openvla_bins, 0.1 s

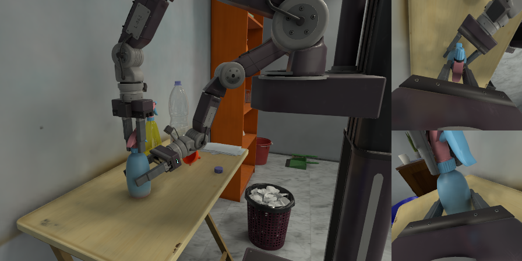R -190 142 707, -74 43 -52, -64 -20 74, 69. L -179 51 691, 1 96 26, 91 10 -40, 31. Camera 388, -1 -96 -27

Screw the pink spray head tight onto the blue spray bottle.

128 128 128 128 128 128 145 128 128 128 129 170 137 1
